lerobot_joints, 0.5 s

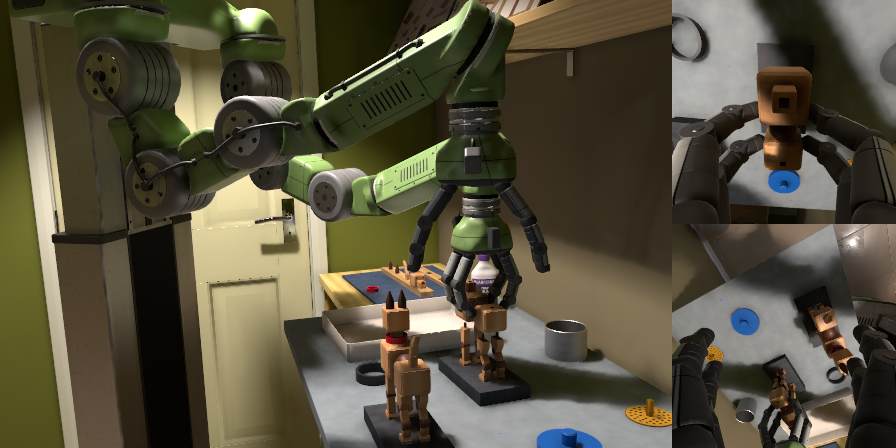R joints 4 22 79 13 118 150 -74, 598 -232 271, 0 0 -100, -99 -14 0, 126, tips 18 -74 147, 18 74 147, -18 74 147, -18 -74 147. L joints -20 20 39 53 120 148 -4, 565 21 136, -1 0 -100, 81 58 -1, 36, tips 18 25 146, 18 -27 146, -18 -26 146, -18 25 146. Torso joints 674. Base. Camera 710 -972 436, -36 92 -16, 93 36 -5
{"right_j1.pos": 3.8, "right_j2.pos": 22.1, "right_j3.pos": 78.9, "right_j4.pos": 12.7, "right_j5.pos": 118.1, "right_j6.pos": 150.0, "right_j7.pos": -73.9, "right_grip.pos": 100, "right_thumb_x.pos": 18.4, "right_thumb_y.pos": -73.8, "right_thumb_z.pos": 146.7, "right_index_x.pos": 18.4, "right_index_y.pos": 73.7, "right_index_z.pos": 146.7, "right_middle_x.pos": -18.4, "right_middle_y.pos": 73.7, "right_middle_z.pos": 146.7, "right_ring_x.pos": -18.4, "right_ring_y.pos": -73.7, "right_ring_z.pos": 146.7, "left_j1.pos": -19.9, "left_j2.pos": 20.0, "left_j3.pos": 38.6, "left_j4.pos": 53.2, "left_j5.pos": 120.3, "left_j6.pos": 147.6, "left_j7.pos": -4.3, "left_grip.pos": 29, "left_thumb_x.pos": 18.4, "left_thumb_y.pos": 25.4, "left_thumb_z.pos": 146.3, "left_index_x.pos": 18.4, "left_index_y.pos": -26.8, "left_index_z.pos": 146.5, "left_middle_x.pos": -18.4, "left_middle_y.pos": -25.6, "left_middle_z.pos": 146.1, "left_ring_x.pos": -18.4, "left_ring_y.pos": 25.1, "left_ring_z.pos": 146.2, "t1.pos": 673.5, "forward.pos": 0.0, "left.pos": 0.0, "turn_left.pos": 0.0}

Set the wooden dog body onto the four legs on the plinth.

{"right_j1.pos": 3.8, "right_j2.pos": 22.1, "right_j3.pos": 78.9, "right_j4.pos": 12.7, "right_j5.pos": 118.1, "right_j6.pos": 150.0, "right_j7.pos": -73.9, "right_grip.pos": 100, "right_thumb_x.pos": 18.4, "right_thumb_y.pos": -73.8, "right_thumb_z.pos": 146.7, "right_index_x.pos": 18.4, "right_index_y.pos": 73.6, "right_index_z.pos": 146.7, "right_middle_x.pos": -18.4, "right_middle_y.pos": 73.6, "right_middle_z.pos": 146.7, "right_ring_x.pos": -18.4, "right_ring_y.pos": -73.6, "right_ring_z.pos": 146.7, "left_j1.pos": -20.1, "left_j2.pos": 19.9, "left_j3.pos": 37.7, "left_j4.pos": 53.8, "left_j5.pos": 121.0, "left_j6.pos": 146.1, "left_j7.pos": -4.1, "left_grip.pos": 17, "left_thumb_x.pos": 18.4, "left_thumb_y.pos": 2.1, "left_thumb_z.pos": 137.5, "left_index_x.pos": 18.4, "left_index_y.pos": 7.1, "left_index_z.pos": 132.1, "left_middle_x.pos": -18.4, "left_middle_y.pos": 6.4, "left_middle_z.pos": 132.9, "left_ring_x.pos": -18.4, "left_ring_y.pos": -6.0, "left_ring_z.pos": 133.2, "t1.pos": 673.6, "forward.pos": 0.1, "left.pos": -0.1, "turn_left.pos": 0.0}
